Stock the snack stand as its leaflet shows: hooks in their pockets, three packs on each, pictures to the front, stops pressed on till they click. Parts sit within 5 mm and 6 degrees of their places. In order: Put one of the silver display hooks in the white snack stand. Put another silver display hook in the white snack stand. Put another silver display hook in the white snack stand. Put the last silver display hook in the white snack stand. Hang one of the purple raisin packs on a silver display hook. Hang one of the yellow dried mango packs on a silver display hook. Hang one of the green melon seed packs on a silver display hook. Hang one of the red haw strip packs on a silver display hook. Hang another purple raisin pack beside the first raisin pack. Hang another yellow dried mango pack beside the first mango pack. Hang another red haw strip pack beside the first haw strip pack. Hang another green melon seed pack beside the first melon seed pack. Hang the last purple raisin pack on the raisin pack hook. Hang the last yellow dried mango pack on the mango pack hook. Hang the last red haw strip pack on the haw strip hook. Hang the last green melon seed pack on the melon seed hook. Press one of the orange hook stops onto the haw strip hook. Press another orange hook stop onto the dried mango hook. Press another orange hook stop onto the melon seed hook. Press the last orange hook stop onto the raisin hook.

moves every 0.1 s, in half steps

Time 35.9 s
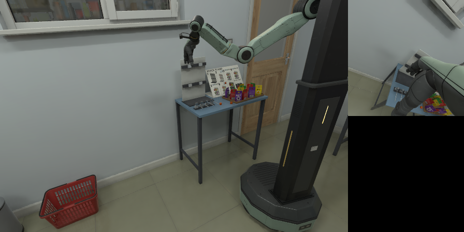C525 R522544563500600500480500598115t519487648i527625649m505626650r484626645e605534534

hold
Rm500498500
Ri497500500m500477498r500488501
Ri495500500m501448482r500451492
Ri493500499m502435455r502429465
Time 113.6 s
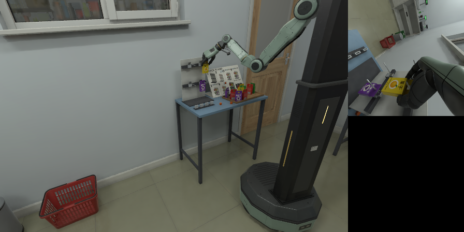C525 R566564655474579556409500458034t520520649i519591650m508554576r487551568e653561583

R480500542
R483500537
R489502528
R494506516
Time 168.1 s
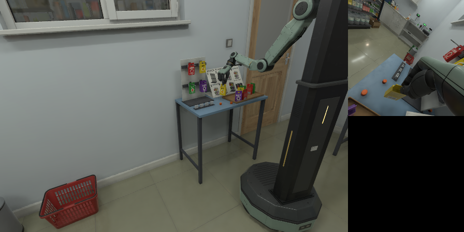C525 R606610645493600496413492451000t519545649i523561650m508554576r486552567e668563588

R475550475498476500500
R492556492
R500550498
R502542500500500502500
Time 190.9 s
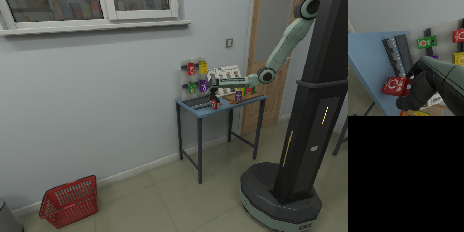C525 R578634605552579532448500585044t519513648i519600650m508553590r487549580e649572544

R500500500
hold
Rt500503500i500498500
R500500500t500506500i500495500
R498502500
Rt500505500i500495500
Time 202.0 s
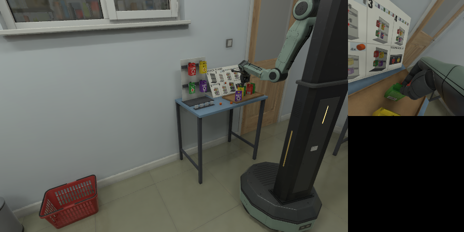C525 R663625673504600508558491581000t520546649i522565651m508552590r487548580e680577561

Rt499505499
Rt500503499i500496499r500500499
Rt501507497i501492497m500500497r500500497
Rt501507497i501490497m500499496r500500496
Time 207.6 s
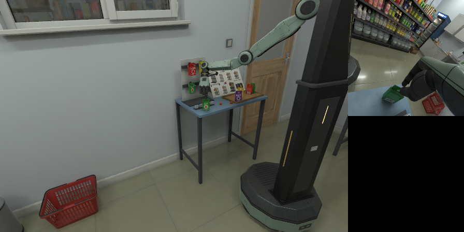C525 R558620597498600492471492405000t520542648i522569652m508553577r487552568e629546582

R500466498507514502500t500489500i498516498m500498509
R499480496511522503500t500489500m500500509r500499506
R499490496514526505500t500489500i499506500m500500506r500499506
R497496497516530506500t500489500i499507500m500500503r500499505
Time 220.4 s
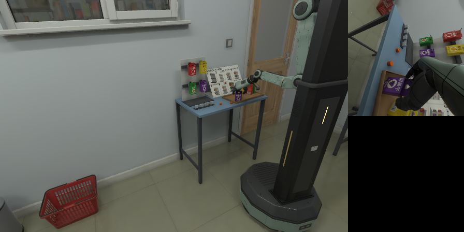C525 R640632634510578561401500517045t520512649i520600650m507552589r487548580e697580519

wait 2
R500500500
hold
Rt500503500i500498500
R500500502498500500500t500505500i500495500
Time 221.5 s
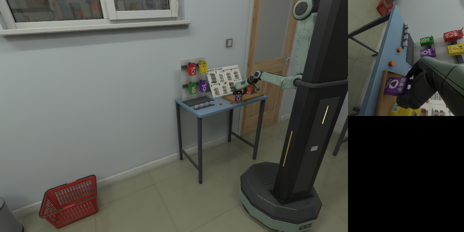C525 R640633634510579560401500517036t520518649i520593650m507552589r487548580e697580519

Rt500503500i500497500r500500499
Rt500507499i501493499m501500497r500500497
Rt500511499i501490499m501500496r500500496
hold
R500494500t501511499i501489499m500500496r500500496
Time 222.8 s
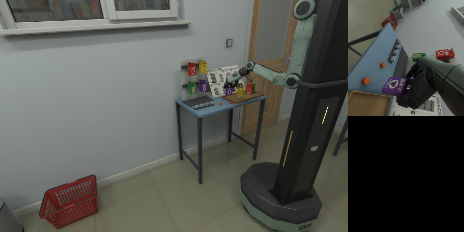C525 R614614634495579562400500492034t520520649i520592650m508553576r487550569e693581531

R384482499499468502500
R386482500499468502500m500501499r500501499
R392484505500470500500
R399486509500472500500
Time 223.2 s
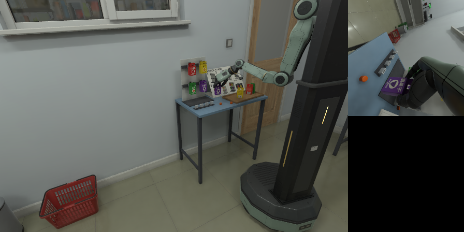C525 R589611634482579559405501469034t520520649i520592650m508554575r487551567e682580546

R411488515499478502500
R429490520499482502500
R449494528500488502500
R465496534500494502500
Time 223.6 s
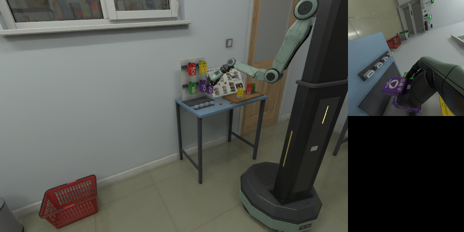C525 R574609639475579556409500459034t520520649i520592650m508554575r487551567e671576558

R479498530
R488498524
R495498514
hold
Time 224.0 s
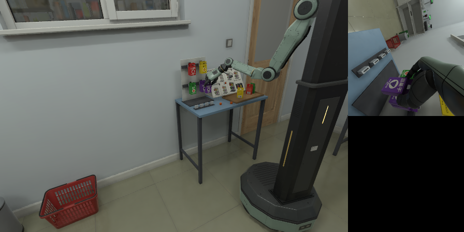C525 R572609644474579556409500458034t520520649i520592650m508554575r487551567e667574563

hold
hold
hold
R495500512
R488500524500498498500
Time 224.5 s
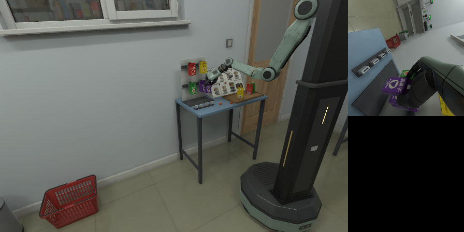C525 R571609645474578556409499458034t520520649i520592650m508554575r487551567e667574564

R485502529
R487502530
R489502530
R487500528
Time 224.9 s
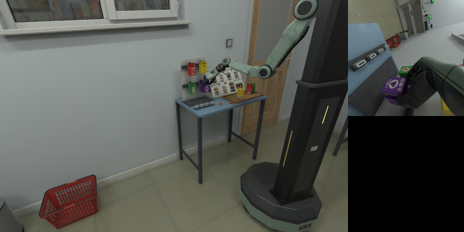C525 R568609651474579556409500458034t520520649i520592650m508554575r487551567e663571570

R489504521
R492506517
R496506509
R499500502500498500500
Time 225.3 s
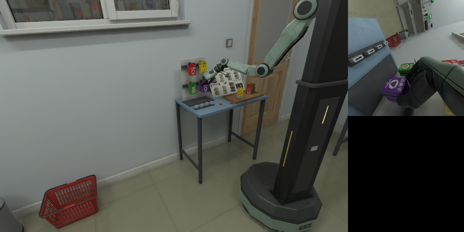C525 R566611655474579556409500458034t520520649i520592650m508554575r487551567e660569573

hold
hold
Rt500508499i501492499
R501500498t500503500i500497500
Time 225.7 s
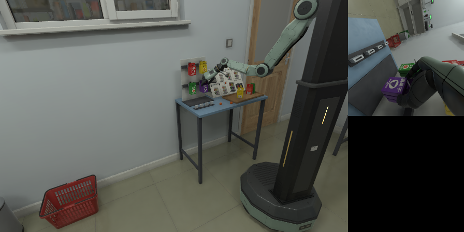C525 R566610655474579555410500457034t520520649i520592650m508554575r487551567e660569573

Rt500499500i500501500
hold
R500498500t500499500i500501500
Rt500499500i500501500
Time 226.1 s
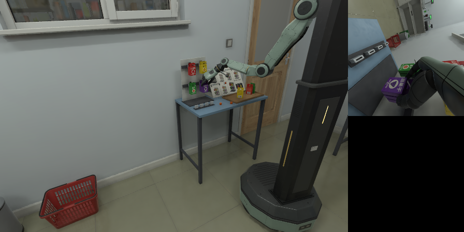C525 R566610655474579555410500457037t520518649i520594650m508554575r487551567e660569573

Rt500497500i500503500
Rt500494500i500507500m500499504r500499503
Rt500491500i500509500m500498508r500497507
Rt500492500i500508500m500499510r500498509
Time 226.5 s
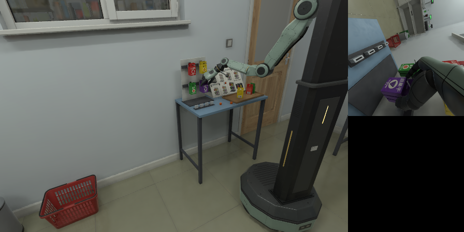C525 R566610655474579555410500457047t520511649i520601650m508552581r487549572e660569573

Rm500499509r500498508
R501498498t500503500i500499500m500500507r500500506
R507480488t500508500i500494500
R514462474500502500500t500512500i500490500
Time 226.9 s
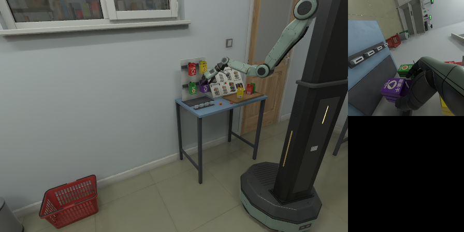C525 R568607653474579555410500457044t520513649i520600650m508552589r487549579e661569572

R522446465499508502500t500511500i500489500
R532438463495518505500t500510500i500489500
R545446476492536510500t499509500i500489500
R556464492489552515500t499509500i500489500
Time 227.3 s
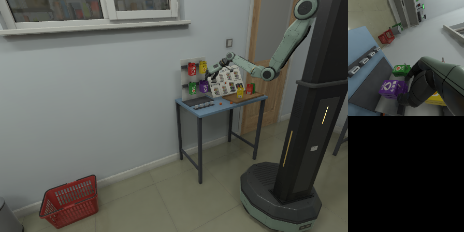C525 R576595647480580557403493477025t520525649i520586650m508552589r487549580e667574564

R563480504488560518500t500510500i501489500
R565492510488562518500t500511500i501493500
R566500514490564517500t500505500i501493500
R569504517490564517500t500505500i500495500
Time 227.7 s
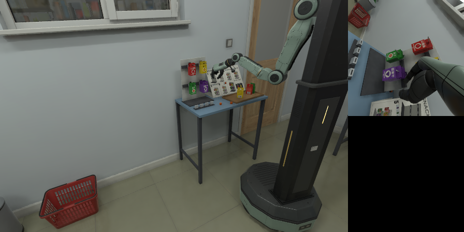C525 R591594649496584554405479525010t519536649i521577651m508552589r487549580e675578553

R569506517488562518500t500502499i500496499
R569506517488562518500t501507498i501493498m500500498r500500498
R570504517490562517500t500502500i500499500m499500500r500499500
R570506517490564517500r500500501
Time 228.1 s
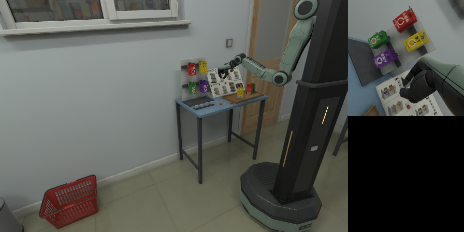C525 R607595652507589545431472566003t520540648i521572650m508552589r487548579e680580548

R570504517490564517500m500500501r500500501
R570506517489562515500i500501500
R570506517489562515500
R570506515490564517500
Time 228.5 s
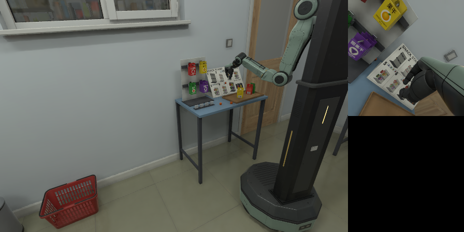C525 R623596655512594532474472592005t520539649i521573650m508552589r487549580e680580547

R569506513490564517500
R571504513489564515500
R572504514489564515500
R569508513488562516500
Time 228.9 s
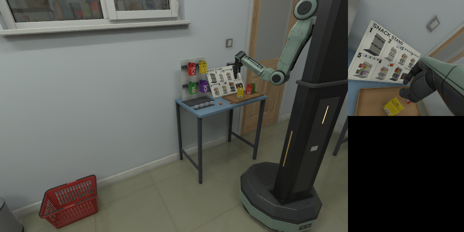C525 R639597657511598519523479595005t520539649i521573650m508552589r487549580e678579551

R567512512489560515500
R562518509491556513500
R553532507490548511500
R541546506492538508500
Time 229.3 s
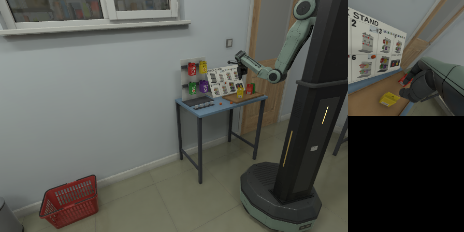C525 R651603658505600508560490580005t520539649i521573650m508552589r487549580e676577557

R524554504497520503500
R507556502500506500500
R500548498
R500532498
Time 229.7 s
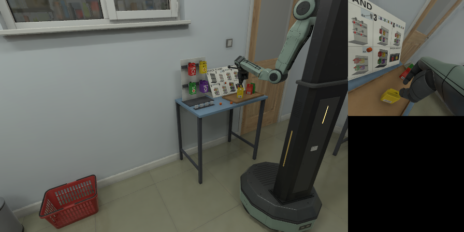C525 R653614658505600507564491576005t520539649i521573650m508552589r487549580e677578557

R502518500
hold
R500500500
hold
hold
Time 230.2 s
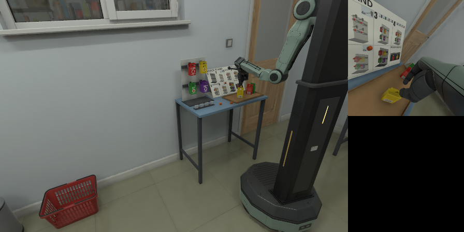C525 R653616659505600507564491576005t520539649i521573650m508552589r487549580e678578556

R500520500
R500538500
R500540498
R498530500
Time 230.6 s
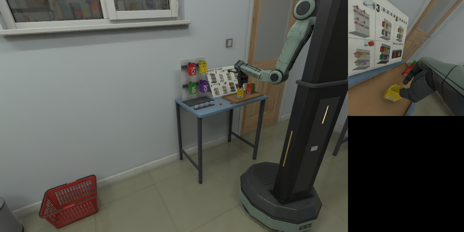C525 R653623658505600507564491576005t520539649i521573650m508552589r487549580e678578555

R498516500
R500504500
hold
hold
R500502500498502500500t500505499i500497500
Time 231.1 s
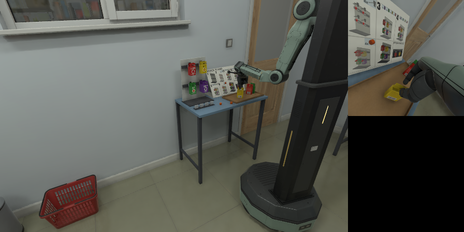C525 R653624658505600507564491576005t520539649i521573650m508552589r487549580e678578555

Rt500506499i500496500
Rt500506500i501495500
Rt500504500i501495500
R502500500t500503500i501495500
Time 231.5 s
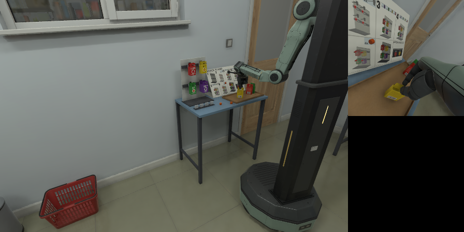C525 R653625658505600506565492576000t520545649i522568650m508552589r487549580e678578556

Rt500504500i500495500
Rt499504500i500495500
Rt499500500i500497500
Rt500503498i501495498m500500499r500500499
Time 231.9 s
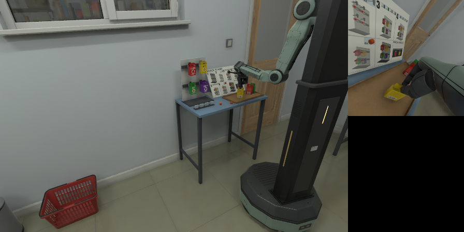C525 R653625658505600506565492576000t519546649i522564651m508552589r487549580e678578556

Rt501507497i501492496m500500496r500500496
R500498500i501495497
R500482500t501512497i501493498m500500496r500500496
R500462502m500500496r500500497
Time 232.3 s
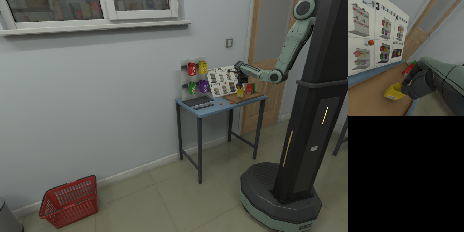C525 R653622658505600506565492576000t519548648i522564651m508552585r487549575e678578556

R505446511500496502500t501508498i501490497m500500496r500500497
R512438524500490502500i502490497m500500496r500500497
R525448547502480500500m500500496r500501497
R532468568502470500500
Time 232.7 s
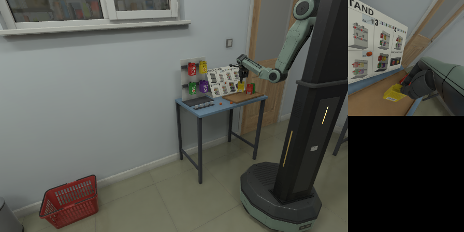C525 R657610666504600508556492583000t519546649i523562650m508553580r487549571e678577559

R532498566500472500500t502510497i501493498m500500497r500501497
R526526551502478500500
R513544528502488500500m500501498r500501497
R504550507
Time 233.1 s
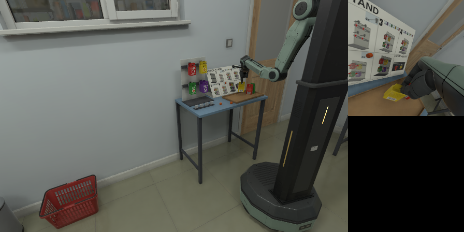C525 R661616676503600507544492589000t519547649i523562650m508553577r487550568e680576563

R500546498
R500538498
R500528500
R500520500
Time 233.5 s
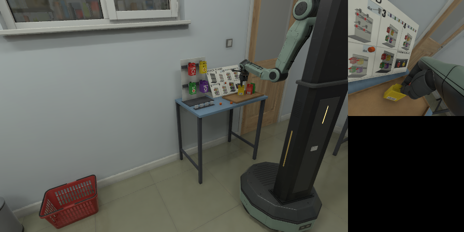C525 R661624676503600508544492589000t519547649i523562650m508554577r487551568e680577562

hold
hold
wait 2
Rt501505499i500497499r500501500
R500498500t500499500i500501500r500500501
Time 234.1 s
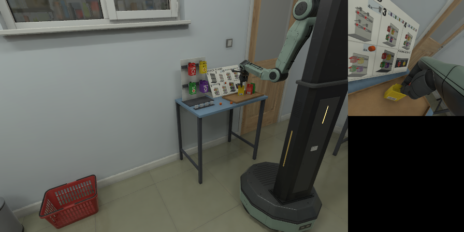C525 R661625676503600508544491589000t519547649i523563650m508554577r487551567e680577562

Rr500499500
R500496500r500499500
R500486500t501500500i500502501
R500474500t500500499i499504501
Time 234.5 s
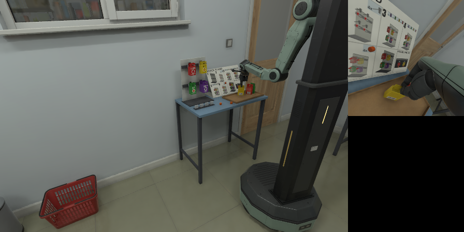C525 R661623676503600508544491589000t519543649i523562650m508554577r487550568e680577562

R500462500500506500500t501497499i499508500m500500501
R500458500500516502500t500493499i498513499m500499506r500499506
R499468502499532502500t500490500m500498509
R499482504499546504500t500489500i498512500m500497506r500499507
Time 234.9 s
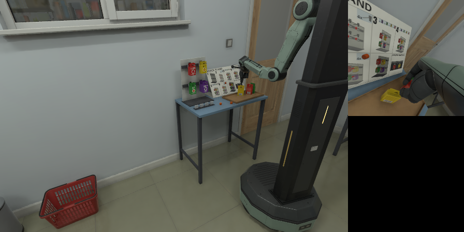C525 R661615676502600508556492583006t519538648i521573650m508552582r487549572e678576565

R499498504499554504500t500489500i498510500m500498505r500499507
R499508502499560504500t500489500i498510500m500500503
R499512502499564504500t500489500i499510500
R500514500499564504500t500488500i499511500m500501502
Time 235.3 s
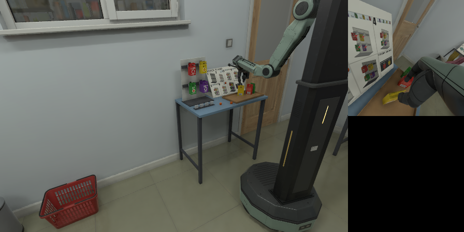C525 R661616676501600508587495550025t519525648i519586650m508551587r487548579e672571575

R500514500499562504500t500488500i500511500m500501502r500500501
R500514500499560504500t500489500i500511500
R500512500499556502500t500493500
R500510498499550502500t500498500
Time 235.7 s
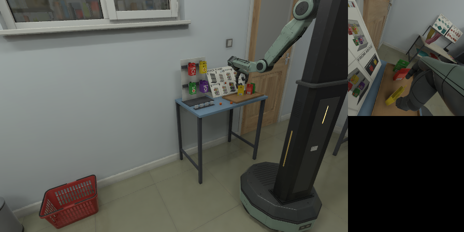C525 R661619676502600507600498505045t519512649i519599650m508552589r487548580e666562588

R500508498500542502500i500501500
R501506498500534502500
R501504498499526502500
R502502500499518502500
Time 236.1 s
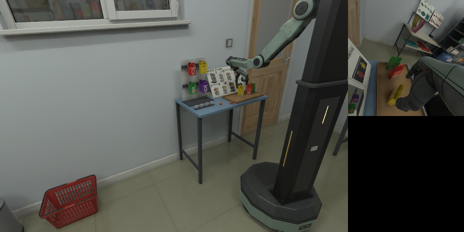C525 R661621675502600507598499478045t519512649i519600650m508552589r487548580e663556596

R500500500500510502500
hold
hold
R496516499498502500500
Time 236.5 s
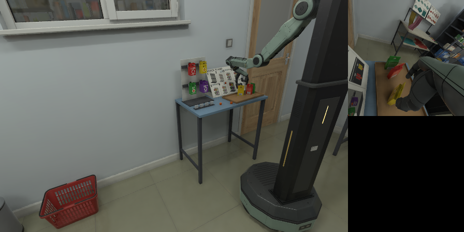C525 R661621675502600507596500473045t519512649i519600650m508552589r487548580e663555597

R493534498498506500500
R496538499
R496536501500502500500
R498530499
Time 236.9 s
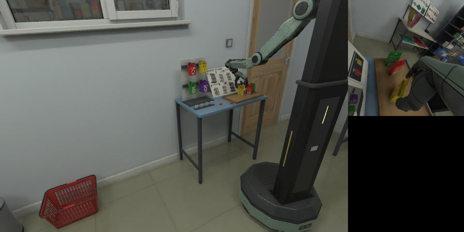C525 R660629675502600506595500470045t519512649i519600650m508552589r487548580e661552600

R500522498
R501512498
hold
R500500500
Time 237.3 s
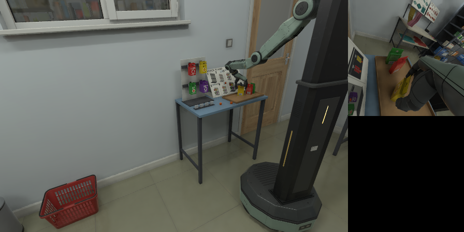C525 R660632675502600506595500470045t519512649i519600650m508552589r487548580e661551601

hold
Rt500503500i500498500
R500502502500502500500t500506500i500495500
R500502502502502500500
Rt500505500i500495500
